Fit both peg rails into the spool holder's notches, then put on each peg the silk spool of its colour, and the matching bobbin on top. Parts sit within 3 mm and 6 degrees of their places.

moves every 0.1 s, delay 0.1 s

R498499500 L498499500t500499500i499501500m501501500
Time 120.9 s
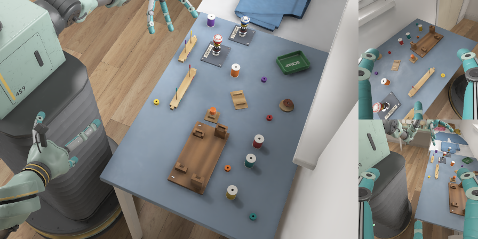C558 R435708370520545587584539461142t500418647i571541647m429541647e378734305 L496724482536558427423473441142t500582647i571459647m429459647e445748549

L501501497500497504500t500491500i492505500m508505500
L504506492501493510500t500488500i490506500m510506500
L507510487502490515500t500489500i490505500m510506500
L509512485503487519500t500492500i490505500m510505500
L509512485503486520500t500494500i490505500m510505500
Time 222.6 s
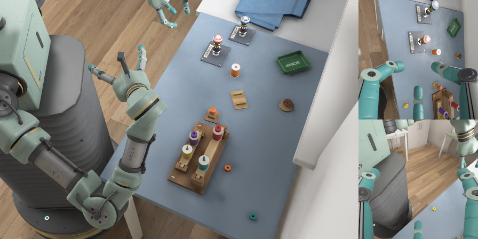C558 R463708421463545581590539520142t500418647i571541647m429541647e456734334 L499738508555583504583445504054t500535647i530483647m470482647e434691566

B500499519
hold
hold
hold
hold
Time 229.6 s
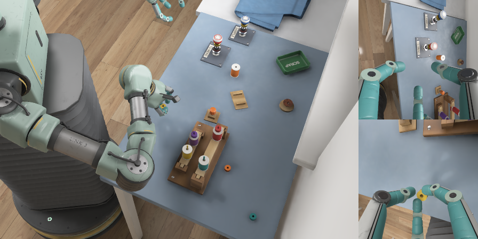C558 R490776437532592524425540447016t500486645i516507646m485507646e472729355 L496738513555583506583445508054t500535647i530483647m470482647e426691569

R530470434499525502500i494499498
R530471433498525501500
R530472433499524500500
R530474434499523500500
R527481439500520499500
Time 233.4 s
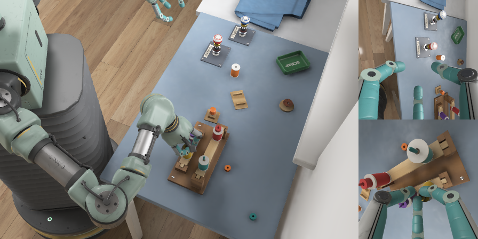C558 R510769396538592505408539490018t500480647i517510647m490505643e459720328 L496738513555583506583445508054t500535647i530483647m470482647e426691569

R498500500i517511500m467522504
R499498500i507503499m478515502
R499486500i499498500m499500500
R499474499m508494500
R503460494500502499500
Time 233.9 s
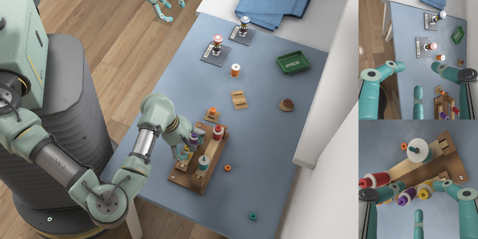C558 R510768396538593505408538490061t500465646i532519647m462523647e459720328 L496738513555584506583445508054t500535647i530483647m470482647e426691569

R510450488500503498500
R522454477499505498500m503498500
R533464466499506497500
R542479457499507496500
R547491452499508495500
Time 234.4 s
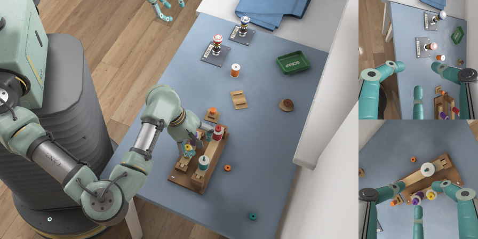C558 R518752387541591502409541495054t500465646i530518647m470518647e459710326 L496738513555583506583445508054t500535647i530483647m470482647e426691569

R549500450499508495500
R549506449499509494500
R548510450499509494500
R547514451499509494500
R547518452499508494500
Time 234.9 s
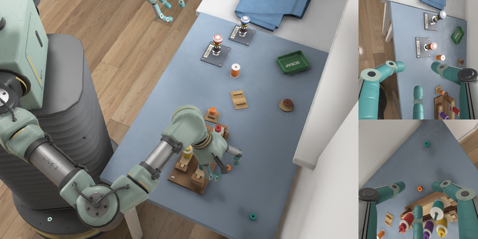C558 R536754370546589497411546504054t500465646i530518647m470518647e457711324 L496738513555583506583445508054t500535647i530483647m470482647e426691569

R546523454499508494500
R543530456499508493500
R539537459500508493500
R533547466500508493500
R527554472500507494500
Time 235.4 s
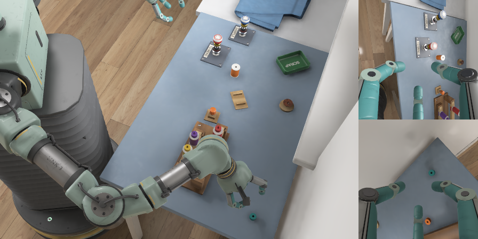C558 R553764353552585492416552513054t500465646i530518647m470518647e459717327 L496738513555583506583445508054t500535647i530483647m470482647e426691569

R518557481500506495500
R511553489499505496500
R504538495
hold
R499507500500501499500
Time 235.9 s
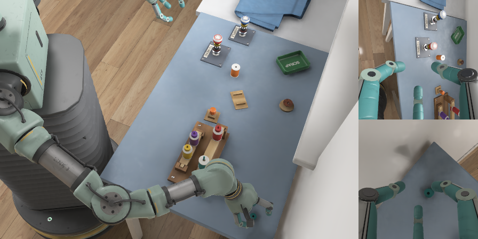C558 R560784346555582487420557518054t500465646i530518647m470518647e460728332 L496738513555584506583445508054t500535647i530483647m470482647e426691569

hold
hold
hold
R499508500t500508500i493495500m508495500
R498516500t500511500i490494500m511494500
R498517500t500511501i489494500m511493500
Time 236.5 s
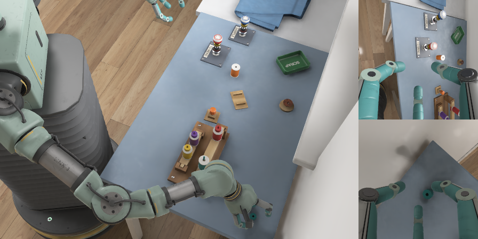C558 R560786346556582487420557519047t500469646i528516647m473516647e460731333 L496738513555583506583445508054t500535647i530483647m470482647e426691569

R498511500500500499500t500511500i489494499m512493499
Rt500502500i498498499m503498499
Rt500505498i494496497m507496497
Rt500503500i500500501m501500500
R499497500t500504499i496498499m505497499
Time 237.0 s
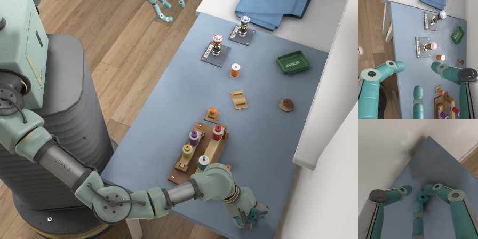C558 R560790346556582487421558519023t500480646i518510645m484509646e459732334 L496738513555584506583445508054t500535647i530483647m470482647e426691569

R499488501t500503499i495498498m505498498
R498477501500499500500t500503499i494497498m506497498
R493460506500498501500
R485448512500497501500
R475442522500495501500
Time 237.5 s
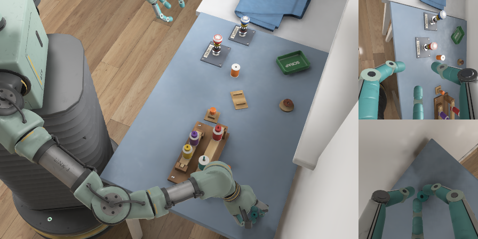C558 R560785346556582487420558518018t500485645i517508646m485506646e459730332 L496738513555584506583445508054t500535647i530483647m470482647e426691569

R466444529500495502500
R458451537500494502500
R454458541500494502500
R451463544500494502500
R449466546501494502500
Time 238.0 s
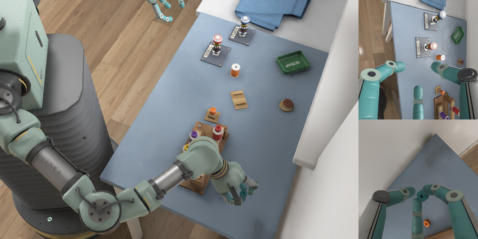C558 R546764359556583491418556512017t500485645i517508646m485506646e455719323 L496738513555583506583445508054t500535647i530483647m470482647e426691569

R448469547501494502500
R448472546501494502500
R452479543500495502500
R458488537500496502500
R471494526500497501500
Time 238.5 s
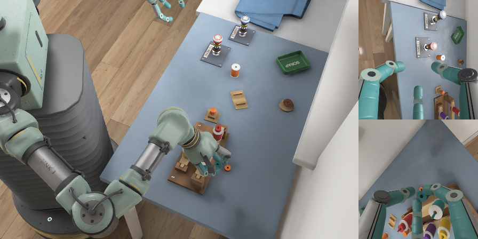C558 R529754375555584496417555507017t500485645i517508646m485506646e454714321 L496738513555584506583445508054t500535647i530483647m470482647e426691569

hold
hold
hold
hold
hold
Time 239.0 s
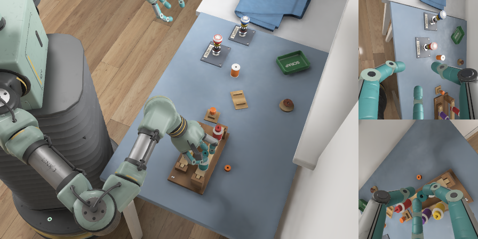C558 R522753381554584497416554504017t500485645i517508646m485506646e455713322 L496738513555584506583445508054t500535647i530483647m470482647e426691569

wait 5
R498501500
R498504501
R498507501
R498508501
R498509500
R499510500
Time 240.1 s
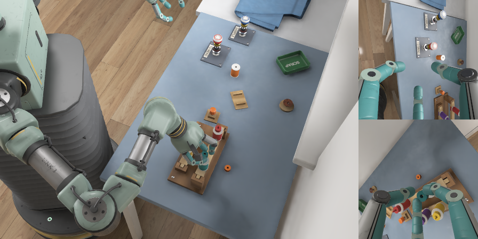C558 R522754381554584497416554505017t500485645i517508646m485506646e455714322 L496738513555583506583445508054t500535647i530483647m470482647e426691569

R499511500
R499512500
R499512500
R499510500
R499506500
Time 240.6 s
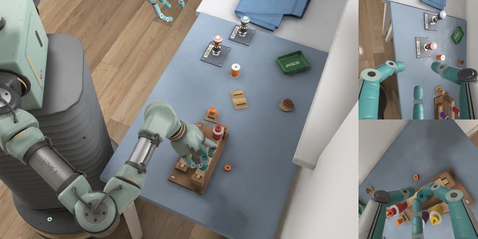C558 R521759381554584497416554504017t500485645i517508646m485506646e455717322 L496738513555583506583445508054t500535647i530483647m470482647e426691569

hold
hold
hold
hold
hold
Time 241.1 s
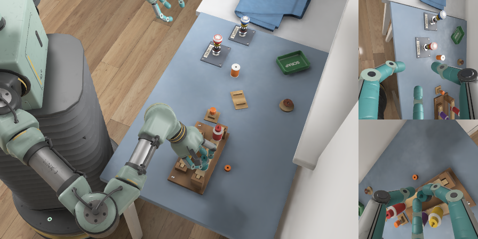C558 R522761381554584497416554504017t500485645i517508646m485506646e455718322 L496738513555583506583445508054t500535647i530483647m470482647e426691569

hold
hold
hold
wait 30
R499498500t500496501i498501499m502501499
R499497500t500481503i512509502m487510502
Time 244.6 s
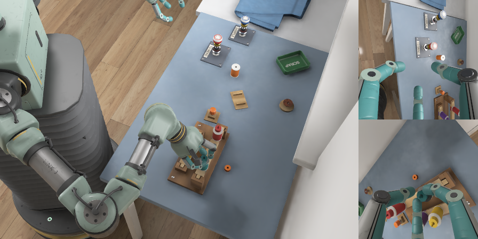C558 R521761381554584497416554504018t500485645i517508646m485506646e455718322 L496738513555583506583445508054t500535647i530483647m470482647e426691569

R499496500t500464502i527518501m470519501
R499494500t500466501i532519500m466521500
R499487500t500474499i526515499
R497477500i513508499
R485467500
